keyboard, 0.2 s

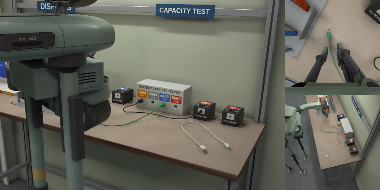R -255 457 1505, -1 99 15, 100 0 7, 26. Base. Camera 1375, 1 28 96, 100 -2 0

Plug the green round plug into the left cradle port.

> a8 f10 w3 k5 q2
